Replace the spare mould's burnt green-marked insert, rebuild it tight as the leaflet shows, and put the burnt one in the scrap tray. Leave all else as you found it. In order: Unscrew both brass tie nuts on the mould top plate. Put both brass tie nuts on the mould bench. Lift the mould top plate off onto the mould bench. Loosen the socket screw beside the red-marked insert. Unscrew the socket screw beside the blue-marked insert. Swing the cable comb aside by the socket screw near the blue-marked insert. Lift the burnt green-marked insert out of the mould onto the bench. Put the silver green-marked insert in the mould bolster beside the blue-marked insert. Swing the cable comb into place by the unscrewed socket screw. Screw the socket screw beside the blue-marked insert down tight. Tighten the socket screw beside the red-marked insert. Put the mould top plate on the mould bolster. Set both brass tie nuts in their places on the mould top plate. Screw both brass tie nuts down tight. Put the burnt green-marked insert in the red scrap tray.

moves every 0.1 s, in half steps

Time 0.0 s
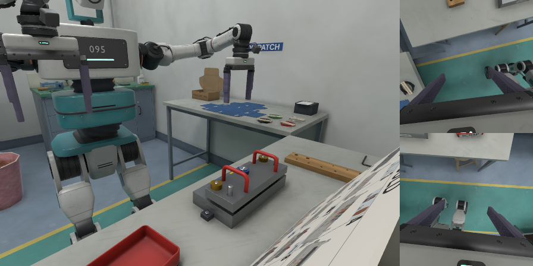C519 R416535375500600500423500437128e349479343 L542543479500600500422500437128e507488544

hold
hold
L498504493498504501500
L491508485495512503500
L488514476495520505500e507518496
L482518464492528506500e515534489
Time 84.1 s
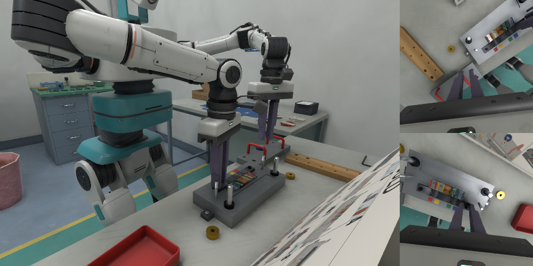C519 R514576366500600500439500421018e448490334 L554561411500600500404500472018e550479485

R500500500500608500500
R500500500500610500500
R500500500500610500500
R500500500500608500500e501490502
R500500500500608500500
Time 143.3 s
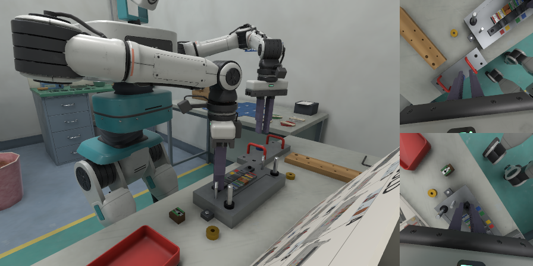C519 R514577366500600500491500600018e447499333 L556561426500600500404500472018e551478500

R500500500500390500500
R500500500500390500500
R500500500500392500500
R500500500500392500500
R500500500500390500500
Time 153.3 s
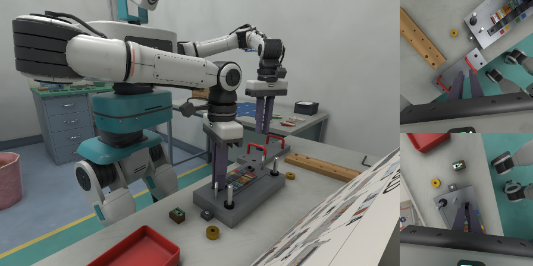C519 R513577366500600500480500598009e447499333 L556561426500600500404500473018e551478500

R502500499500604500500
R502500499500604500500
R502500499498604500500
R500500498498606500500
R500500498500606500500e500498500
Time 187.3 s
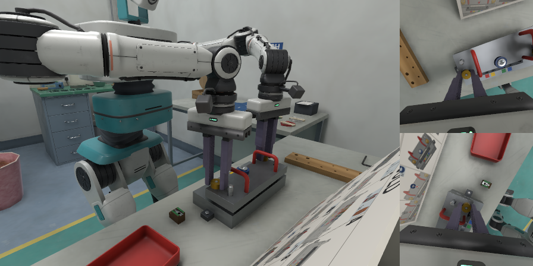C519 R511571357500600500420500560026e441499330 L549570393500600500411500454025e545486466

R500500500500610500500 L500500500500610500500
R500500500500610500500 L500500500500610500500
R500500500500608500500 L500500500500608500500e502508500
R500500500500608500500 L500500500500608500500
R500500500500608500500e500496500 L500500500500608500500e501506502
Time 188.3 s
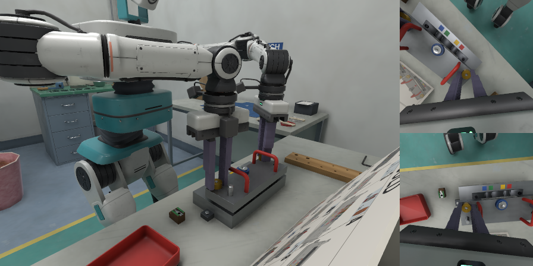C519 R511571357500600500591500542026e441500330 L549570393500600500501500600025e546490467

R500500500500608500500 L500500500500608500500e500506498
R500500500500608500500 L500500500500608500500
R500500500500608500500e502494500 L500500500500608500500
R500500500500610500500 L500500500500608500500
R500500500500602500510 L500500500500602500510e500502500
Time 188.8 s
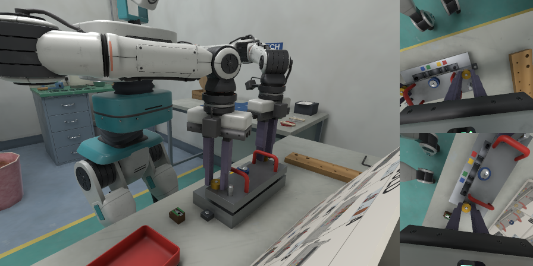C519 R511571357500600500583500444026e441500330 L549570393500600500586500551025e547493467

R500500500500566500507 L500500500500566500508
R500500500500520500500 L500500500500520500500
R500500500500460500500 L500500500500462500500
R500500500500414500500 L500500500500414500500
R500502500500396500500 L500500500500394500500e500494502
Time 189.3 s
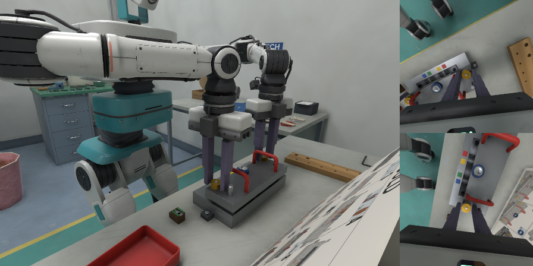C519 R511571357500600500584500446033e441500330 L549570393500600500585500553033e547493467

R500502500500392500500 L500500500500390500500
R500500500500392500500 L500500500500390500500e498486500
R500498500500392500500 L500500500500392500500
R500500500500392500500 L498500500500392500500
R500500500500392500500 L498500500500390500500e499494498
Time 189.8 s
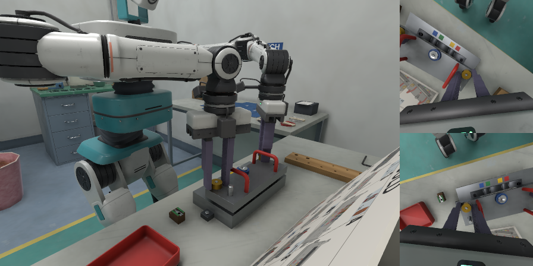C519 R511571357500600500594500535033e441500330 L549570393500600500507500600033e547491467

R500500500498392500500 L500500500500390500500
R500500500500392500500 L500500500500392500500e498490500
R500500500500392500500 L500500500500392500500
R500500498500392498500e499490498 L500500500500390500500
R500500500500392498500 L500500500500390500500e497486497
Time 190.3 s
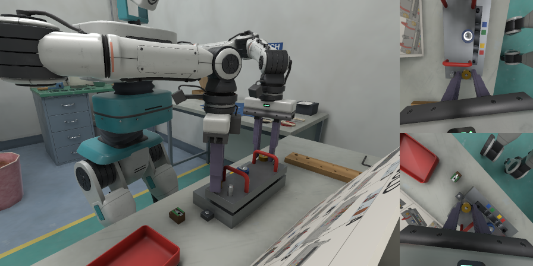C519 R511571357500600500518500598033e441499330 L549570393500600500418500557033e546489467

R500498500500392500500 L500500500500392500500
R498500500500392500500 L500500500500392500500
R500502500500392500500 L500502500500390502500e497492495
R500500500500392500500 L500500500500390502500
R500500500500392500500 L500498500500392500500
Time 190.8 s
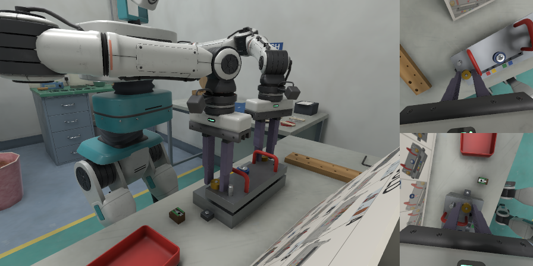C519 R511571357500600500419500558033e441499330 L549571393500600500414500449033e545485466

R500500500500392500500 L500500502500392500500e495484495
R500500500500392500500 L500500500500390500500
R500500500500392500500 L500498500500390500500
R500500500500392500500 L500500500500392500500e495490495
R500500500500392500500 L500500500500392500500
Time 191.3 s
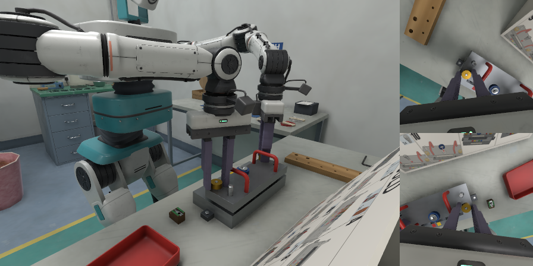C519 R511571357500600500408500461033e441499330 L549570393500600500500500400033e544482465

R500498500500392500500 L500500500500390500500e493484494
R500500500500392500500 L500500500500390500500
R500500500500392500500 L500500500500392500500e493484496
R500500500500392500500 L500500500498392500500
R502500500500400498467 L500498498498398500467e491482494
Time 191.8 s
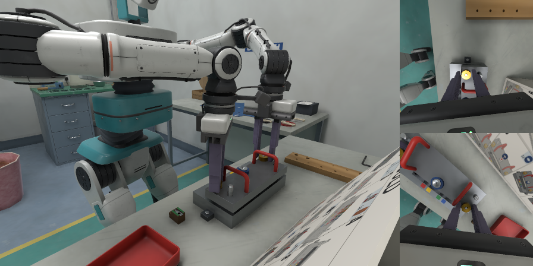C519 R511571357500600500476500403033e441499330 L549570393500600500581500441033e542478463

R500500500500436500500 L500500500500434500500
R500500500498474500500 L500500500500474500500
R500500500 L500502502500494500500
R500500500500498500500
hold
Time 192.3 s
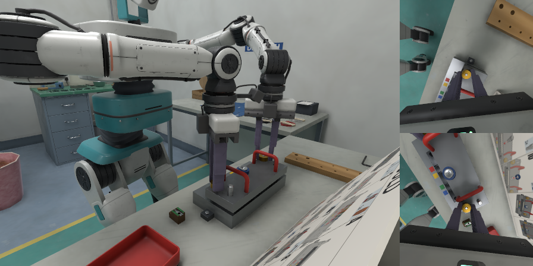C519 R511571357500600500517500401025e441499330 L549570393500600500598500478027e541476463

hold
hold
hold
R500500500500546500500 L500500502500546500500
R500500500500592500500 L500502502500592500500
R500500500500608500500e500496500 L500502502500608500500e508514508
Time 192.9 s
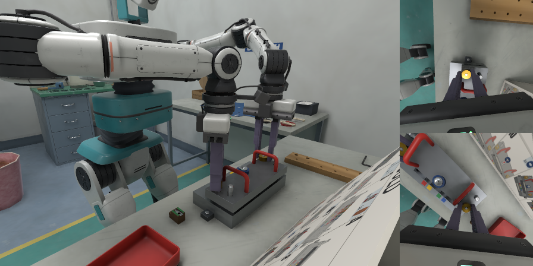C519 R511571357500600500473500404025e441500330 L549570393500600500579500439027e542478464

R500500500500610500500 L500502500500610500500
R500500500500610500500 L500502500502610500500
R500500500500608500500 L502502500500610500500e505512503
R500500500500608500500 L502502500500610500500
R500500500500610500500 L502502500500610500500
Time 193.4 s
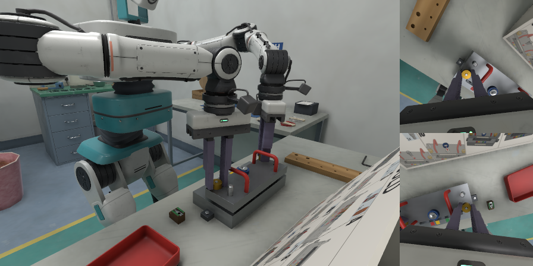C519 R511571357500600500406500465025e441499330 L548570393500600500498500400027e544482465

R500500500500610500500 L502502500500610500500e505516503
R500500500500608500500e500498500 L500502500500610500500
R500500498500608500500 L500502498500610500500
R500500500500610500500 L500502498500610500500
R500500500500610500500 L500502498500610500500e501510502
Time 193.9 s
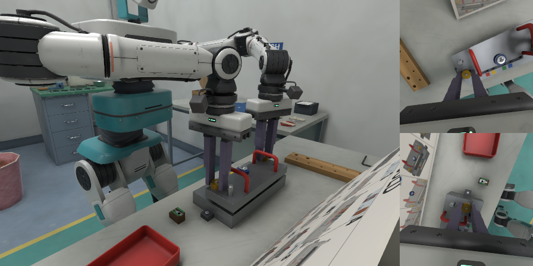C519 R511571357500600500429500571025e441500330 L549570393500600500408500461027e545486466

R500500500500608500500e498496500 L500502498500608500500e500502502
R500500500500608500500 L500502498500608500500
R500500500500610500500 L500502498500610500500
R500500500500610500500 L500502498498610500500
R500500500500610500500 L499502498498610500500e503508505
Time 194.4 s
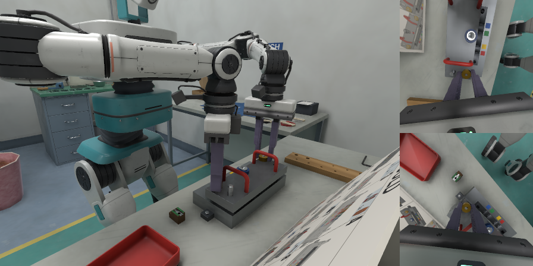C519 R511571357500600500525500597025e441500330 L549571393500600500419500559027e546489467

R500500500500610500500 L499502498500610500500
R500500500500608500500e500496500 L499502498500608500500
R500500500500608500500 L498502500500608500500
R500500500500610500500 L498502500500610500500
R500500500500610500500 L498502500500610500500e501506504
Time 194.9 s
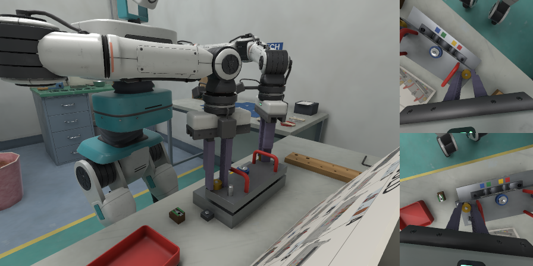C519 R511571357500600500593500538025e441500330 L549571393500600500499500600027e547491467

R500500500500608500500e500500500 L498502500500610502500
R500500500500608500500 L498502500500610502500
R500500500500610500500 L498502500500608500500
R500500500500610500500 L498502500500608500500
R500500500500602500510 L498502501500602500510e500500500
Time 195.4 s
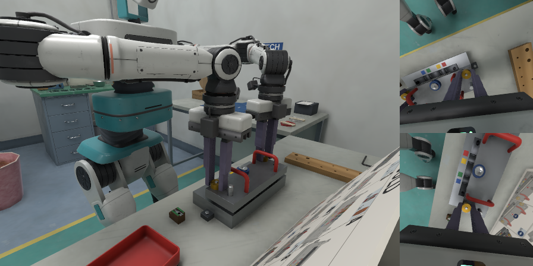C519 R511571357500600500573500432025e441501330 L549571393500600500590500543027e547493467

R500500500500566500508e502496500 L500502502500566500506
R500500500500520500500 L500502502502520500500
R500500500500460500500 L500502502502462500500
R500502500500414500500 L500498498500414500500
R500502500500394500500 L500498498498394500500
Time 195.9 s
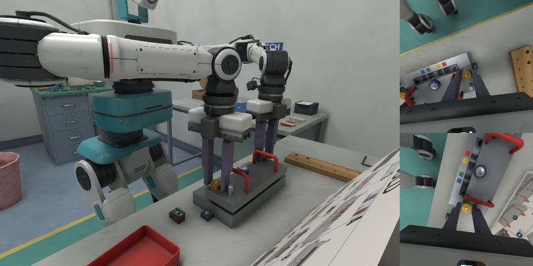C519 R511571357500600500582500442033e441500330 L549571393500600500584500554033e547492467

R500500500500390500500 L500500500500390500500e499494498
R500498500500390500500 L500500500500390500500
R500500500500392500500 L500498498500392500500
R500500500500392500500e500492500 L500500500500392500500e498490500
R500500500500390500500 L500500502500390500500
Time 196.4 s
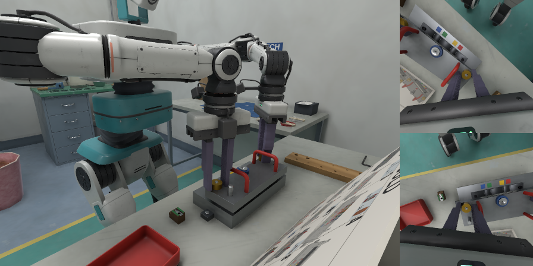C519 R511571357500600500591500541033e441500330 L549571393500600500496500600033e546491467

R500500500500390500500 L500498500500390500500
R500500500500392498500 L500500500500392500500e499492498
R500500498500392498500 L500500500500392500500
R500500498500390500500 L498500500500392500500e497486497
R500500500500390500500 L500502500500392500500
